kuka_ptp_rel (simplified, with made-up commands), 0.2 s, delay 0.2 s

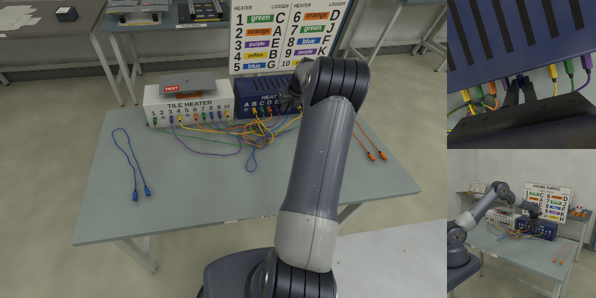R joints 22 55 55 10 53 -27, 677 -207 64, 33 0 -95, 0 -100 0, 13. Torso joints 447. Base. Head -9 50. Camera 15 160 648, 63 -11 -77, -15 -99 1

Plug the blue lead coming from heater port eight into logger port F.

PTP_REL {A1 -0.12, A2 0.36, A3 -0.68, A4 -0.09, A5 0.30, A6 0.21}
GRIP(0.5)
